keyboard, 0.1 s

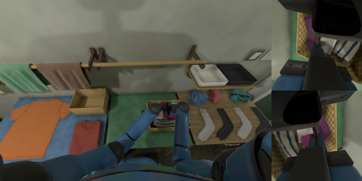R 238 763 409, -23 88 42, -5 -44 90, 11. L 158 764 405, 19 88 44, 5 44 -90, 4. Base. Head -3 52. Camera 1626, 0 78 62, 100 0 0

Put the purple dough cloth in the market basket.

R> f2 s2 k1 e1 j1 x3 L> f3 s2
